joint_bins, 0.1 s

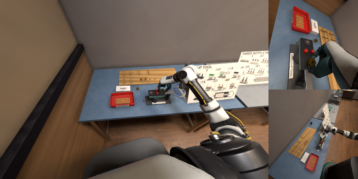R joints 9 49 110 73 -81 -31, 435 -342 129, -1 -1 -100, 64 77 -1, 12, tips 14 29 124, 15 65 125, 7 46 63, -10 43 56, -22 42 51. Torso joints 444. Base. Head -15 50. Camera 66 -25 663, 62 -16 -77, -26 -97 0

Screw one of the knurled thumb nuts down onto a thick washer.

120 126 138 102 134 164 0 128 128 128 128 128 128 128 128 128 128 128 128 128 128 128 128 128 128 128 128 128
